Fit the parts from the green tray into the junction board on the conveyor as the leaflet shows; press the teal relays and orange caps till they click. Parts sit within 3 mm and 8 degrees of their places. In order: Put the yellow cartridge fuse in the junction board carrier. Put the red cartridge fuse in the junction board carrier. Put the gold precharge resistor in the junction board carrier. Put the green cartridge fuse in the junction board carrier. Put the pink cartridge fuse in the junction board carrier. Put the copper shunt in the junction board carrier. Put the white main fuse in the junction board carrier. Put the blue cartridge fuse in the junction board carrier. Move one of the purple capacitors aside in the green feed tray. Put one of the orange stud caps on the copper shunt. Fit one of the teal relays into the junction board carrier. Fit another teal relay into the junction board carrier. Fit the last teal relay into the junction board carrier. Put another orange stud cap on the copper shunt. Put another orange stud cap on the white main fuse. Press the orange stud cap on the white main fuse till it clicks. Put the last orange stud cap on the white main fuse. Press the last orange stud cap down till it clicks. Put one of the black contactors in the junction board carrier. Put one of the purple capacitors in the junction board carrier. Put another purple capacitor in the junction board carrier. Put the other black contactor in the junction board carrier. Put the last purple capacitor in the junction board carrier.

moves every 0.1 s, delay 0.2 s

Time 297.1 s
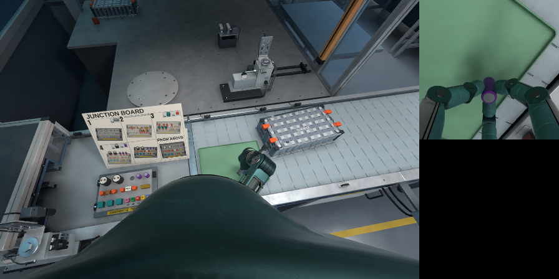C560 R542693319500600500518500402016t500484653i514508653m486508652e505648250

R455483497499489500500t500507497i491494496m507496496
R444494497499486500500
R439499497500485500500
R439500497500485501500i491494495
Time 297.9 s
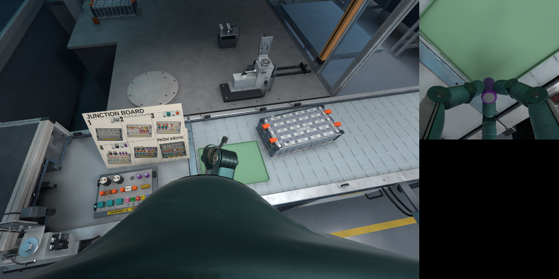C560 R499687317501600500553499415015t500484652i513508653m486508652e499648239

R438500497501485501500
R438500497501484501500
R438500497500484501500
R437500497500485501500
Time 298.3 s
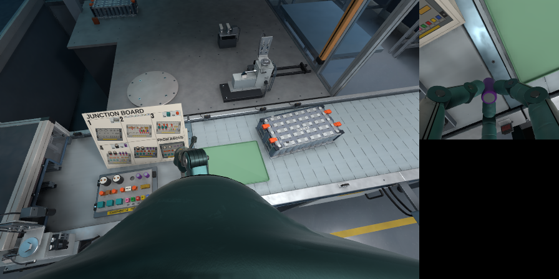C560 R472687315501600500571500430015t500484652i513508653m486508652e500648242

R437500497500485502500
R438500498500484502500
R438500498500484501500
R440500497500485501500
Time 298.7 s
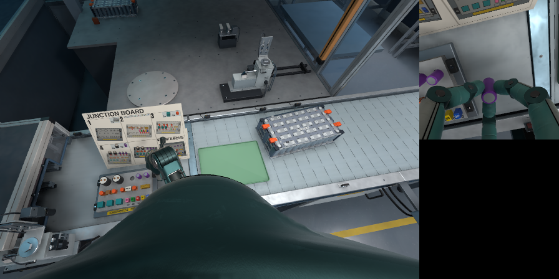C560 R445687314501600500586500448015t500484652i513508653m486508652e495648251

R444500497499487501500i492494496m507495497
R449500498500488501500i492494496m507495497
R456503499500489501500i492494496
R464508499500491501500i492493495m507495496
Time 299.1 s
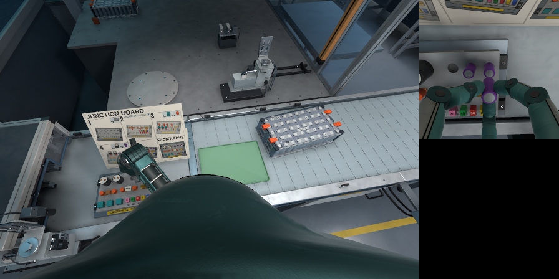C560 R421687312501600500594499467015t500484652i514508653m486508652e483645261

R475514500500494501500i491493495m507495496
R485518500500496501500i492493495m507495496
R493517500i492493495m507495496
R498514500i492493495m507495496
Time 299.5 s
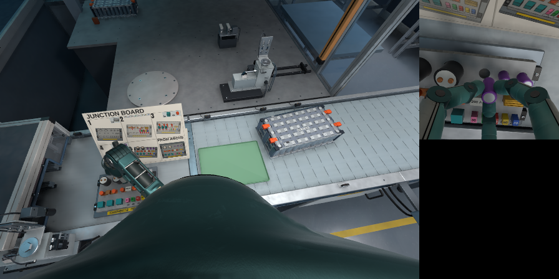C560 R409694312501600500597499477015t500484653i514508653m486508652e476642265

R500508500i493494496m505496497
Rt500505498i494495497m504497498
Ri494495497m504497498
Ri494495497m504497498
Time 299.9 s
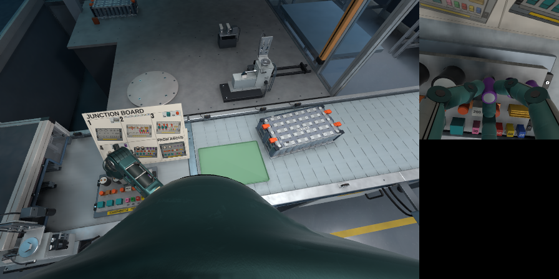C560 R409697312500600500597500477016t500484653i514508653m486508652e476642265

Ri494495497m504497498
R500502500i494495497m504497498
R499503501i494495497m504496498
R499503500i494495497m504496498
Ri494495497m504496498
R500502499i494495497m504496498
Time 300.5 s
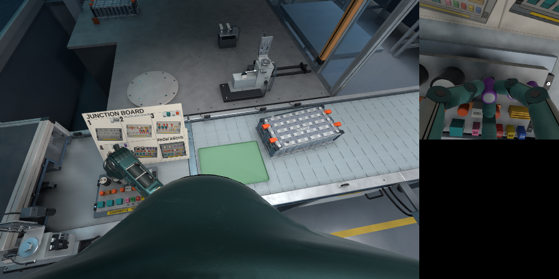C560 R408698312500600500597500477016t500484653i514508653m486508652e475642265

Ri494494497m504496498
R501502500i494494497m504496498
R500504500i494494497m504496498
R500505500i494494497m504496498
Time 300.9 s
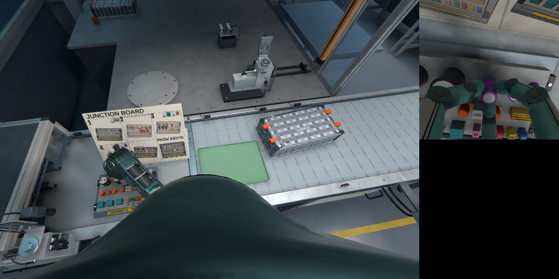C560 R408698312500600500597500477016t500484653i514508653m486508652e475642265

R499505500i494494497m504496498
R500505500i494494497m504496498
R500504500i494494497m504496498
Rt500506497i494494496m504496497
